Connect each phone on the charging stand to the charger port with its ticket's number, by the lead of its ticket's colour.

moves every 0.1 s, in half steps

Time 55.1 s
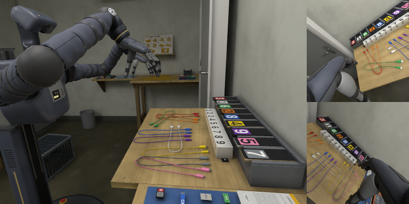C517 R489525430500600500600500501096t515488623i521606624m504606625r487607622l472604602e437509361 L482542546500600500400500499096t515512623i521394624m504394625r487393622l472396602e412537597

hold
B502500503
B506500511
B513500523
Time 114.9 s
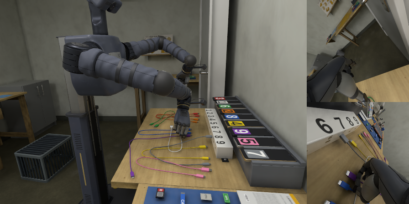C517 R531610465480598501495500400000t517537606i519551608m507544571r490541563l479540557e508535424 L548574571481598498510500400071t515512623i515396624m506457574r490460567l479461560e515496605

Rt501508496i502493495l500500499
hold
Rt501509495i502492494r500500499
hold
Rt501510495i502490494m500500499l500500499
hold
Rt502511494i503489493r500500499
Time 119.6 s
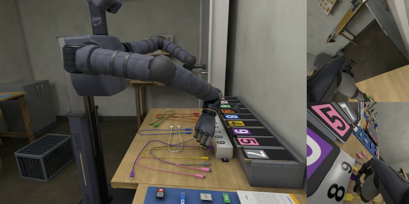C517 R548603426477597506471499404000t517539607i519552609m507546561r489544555l478543550e507521408 L548574571481598498510500400071t515512623i515396624m506457574r490460567l479461560e515496605

Rt503518487i504481485
Rt504521485i505479483
Rt505523482i506477480l501499500
R505500499t505526479i507475476
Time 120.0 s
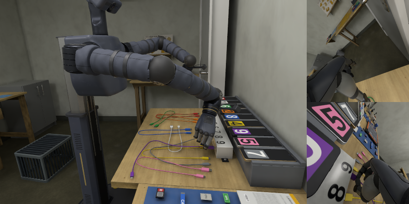C517 R548603425477597506471499404000t517539607i519552609m507545562r490543556l477542551e507521408 L547574571481598498510500400071t515512623i515396624m506457574r490460567l479461560e515496605

R508500498t505527478i507474475
R511500497
R514500497
R515500498
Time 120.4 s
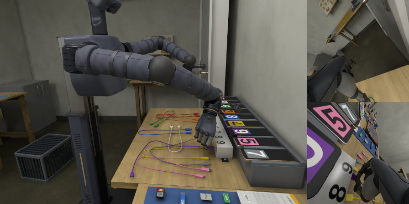C517 R548603425477597506471499404000t517540608i519552609m507545562r490543556l478542550e507521408 L547574571481598498510500400071t515512623i515396624m506457574r490460567l479461560e515496605

hold
R508500498
hold
hold
R501500498t505524480i506476478m500500502r500500501l500500501
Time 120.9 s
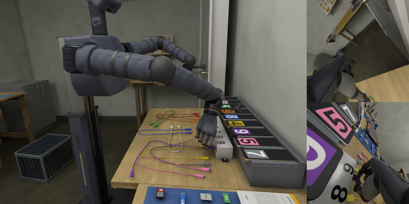C517 R549603425477597506471499404000t517540608i519552610m507545562r490543556l478542550e507521409 L547574571481598498510500400071t515512623i515396624m506457574r490460567l479461560e515496605

R494500499t503513489i503488488m500498504r501498503
R491500499t501498498i500504496m500497507r500499505l501498505
Rt501492499i499510499m499499509r500499505l501498508
R493498500t500491500i498511500m499501507r500499504
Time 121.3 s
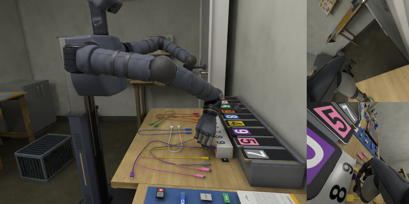C517 R548603425478597506471499404000t518537605i519556606m506542570r490541561l478540556e507521407 L548574571481598498510500400071t515512623i515396624m506457574r490460567l479461560e515496605

R495494501500498500500t500493501i499507501r500500502
R495482501499492497500t500498500i500502500m500501502r500500502
R493468500500488496500i500499500r500500502
R483462501500500496500t500501500m500500501r500500502
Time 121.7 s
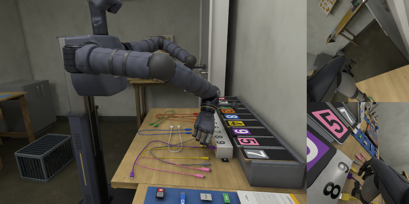C517 R547600425479598505476500403007t518531606i518563607m506544574r490541564l478539559e506517404 L548574571481598498510500400071t515512623i515396624m506457574r490460567l479461560e515496605

R475464503500518496500r500500502
R475478503499534497500e493490484
R477494503500542500500r500499501e499488497
R482500503500538500500e502490501
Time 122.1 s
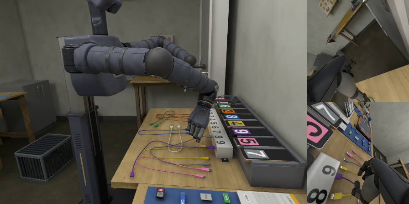C517 R542595426483598509456500410006t518532606i518562607m506544574r490541566l478540559e505514401 L548574571481598498510500400071t515512623i515396624m506457574r490460567l479461560e515496605

R486500503500528500500
R491500499500514500500
hold
hold
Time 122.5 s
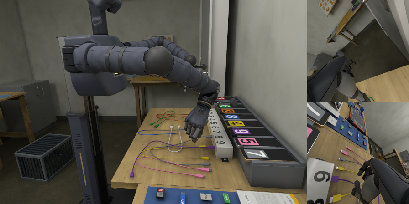C517 R540595426485598511444500417006t518532606i518562607m506544574r490540566l478540559e504513400 L548574571481598498510500400071t515512623i515396624m506457574r490460567l479461560e515496605

hold
B500500501
B500500509
B500500525
R499500502 L498500503 B500500543
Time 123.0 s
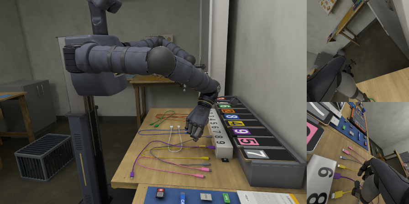C517 R542595430484598510447501415006t518532606i518562607m506544574r490540566l478540559e507514403 L545574574481598498513500401071t515512623i515396624m506457574r490460567l479461560e511496607

B500500556
R500498507 B500500564
B500500566
L498498499 B500500562
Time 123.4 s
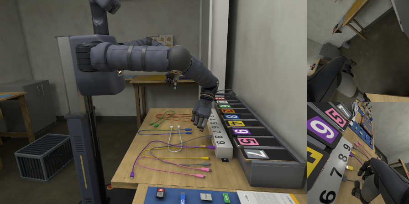C517 R551595450483598507462500408006t518532606i518562607m506544574r490540566l478540559e523514420 L531574593482598494529500404071t515512623i515396624m506457574r490460567l479461560e489496621

B500500553
B500500540
L501500498 B500500524
R500502496 L502500497
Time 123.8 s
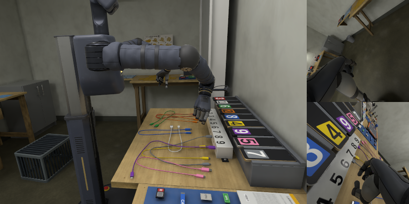C517 R557595469482598504476500403006t518532606i518562607m506544574r490540566l478540559e532514433 L515574608483598492543500410071t515512623i515396624m506457574r490460567l479461560e472496628

R500502493500502500500 L503500495
hold
hold
L499500502
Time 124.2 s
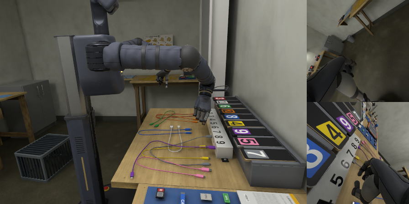C517 R557595468482598505475500403006t518532606i518562607m506544574r490540566l478540559e532514432 L515574607483598492543500410071t515512623i515396624m506457574r490460567l479461560e473496628

hold
hold
hold
R493500480t500498500i500501500
